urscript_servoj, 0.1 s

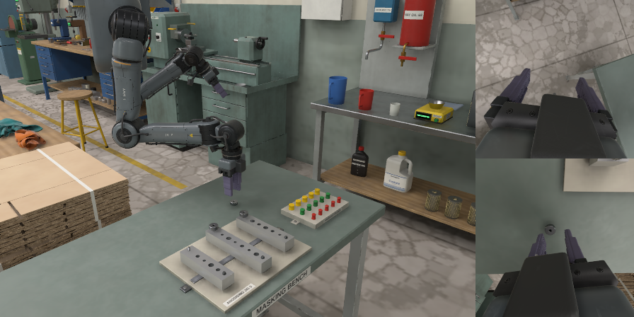R joints -12 -2 24 109 17 -98 9, 317 -411 891, 0 -1 -100, -76 -65 1, 40. L joints -9 -5 4 135 -45 -92 39, 430 202 1085, 57 0 -82, 0 -100 0, 94. Torso joints 577. Base. Camera 11 -1596 1526, 24 89 -39, 96 -27 -2
servoj([-0.2088, -0.0387, 0.4116, 1.9091, 0.3019, -1.7098, 0.1593]) # right
rq_move(147) # right
servoj([-0.1618, -0.0923, 0.0713, 2.3599, -0.7854, -1.6017, 0.6722]) # left
rq_move(0) # left
set_torso([0.577])
set_base([0.000, 0.000, 0.0000])

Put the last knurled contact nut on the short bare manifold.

servoj([-0.1949, -0.0691, 0.4226, 1.8529, 0.2336, -1.6513, 0.0342]) # right
set_base([0.000, 0.000, -0.0001])
